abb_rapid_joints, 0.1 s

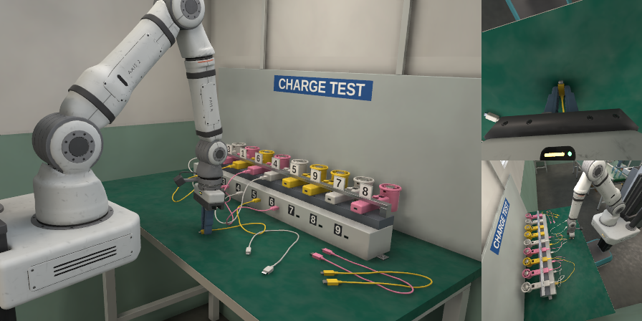R joints 5 38 132 4 13 -169, 423 -30 13, -6 2 -100, 34 94 0, 11. Torso joints 533. Base. Camera -308 -822 472, 72 66 -23, 68 -73 2
MoveAbsJ [5.3,38.4,131.9,3.9,13.2,-169.4], vmax, fine, tool0;
g_MoveTo 11.4;
Set_torso [533.4];
Set_base [0.0,0.0,0.0];

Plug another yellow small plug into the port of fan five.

MoveAbsJ [5.2,37.5,132.3,4.1,13.7,-168.6], vmax, fine, tool0;
g_MoveTo 0.0;
Set_base [0.1,0.0,0.0];
